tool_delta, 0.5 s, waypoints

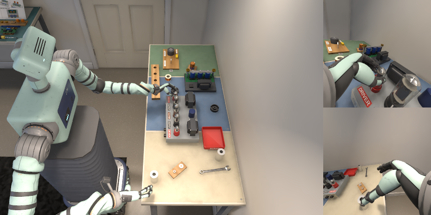R -87 993 349, 28 57 77, 94 0 -34, 81, tips 13 -10 103, 18 89 104, 3 90 105. L 88 1148 972, 81 49 -33, -38 1 -92, 21, tips 13 -22 104, 17 -55 105, 3 -56 105. Base. Camera 1262, 0 80 60, 100 0 0

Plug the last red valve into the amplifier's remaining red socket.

R500499499500500500500t500500500 L484501509500500500484t505460480i499528487m501516494 B500500500
